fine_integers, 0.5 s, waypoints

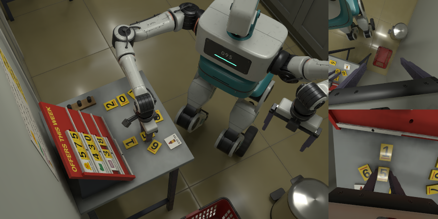R 516 -134 14, 0 0 -100, -49 -87 0, 39. L 376 339 311, 0 0 -100, 0 100 0, 128. Camera 1073 293 1464, -42 -26 -87, -56 83 2
51620,-13372,1365,-30359,8027,77,3873,37601,33855,31118,0,-31415,0,12800

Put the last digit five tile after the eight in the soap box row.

54634,-17125,7210,-30796,8067,-3988,33,37599,33854,31122,-5,-31416,0,12800
